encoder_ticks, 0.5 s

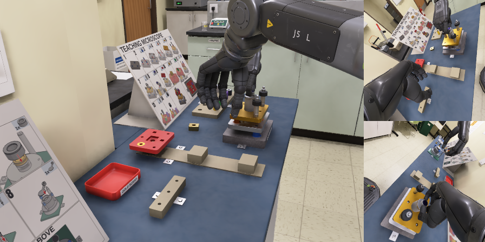R joints 99 32 -90 101 109 -58 -25, 430 -1 129, 0 0 -100, 1 100 0, 7, tips 18 31 107, 18 61 108, 6 45 64, -10 42 58, -22 41 52. L joints 139 77 -120 114 111 -63 -11, 419 299 202, 0 0 -100, -71 71 0, 36, tips 15 -21 124, 21 -72 125, 4 -72 125, -12 -73 122, -27 -75 109. Torso joints 261. Base. Camera 265 906 439, 36 -84 -40, -92 -38 -2
3170,2415,1029,3200,3286,1391,1768,7,18,31,107,18,61,108,6,45,64,-10,42,58,-22,41,52,3627,2925,684,3341,3310,1335,1922,36,15,-21,124,21,-72,125,4,-72,125,-12,-73,122,-27,-75,109,261,0,0,2048

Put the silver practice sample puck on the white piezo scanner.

3169,2416,1015,3197,3294,1401,1758,0,18,34,105,19,56,106,6,45,64,-10,42,58,-21,41,52,3627,2925,684,3341,3310,1334,1922,36,15,-21,124,21,-72,125,4,-72,125,-12,-73,122,-27,-75,109,260,0,0,2048
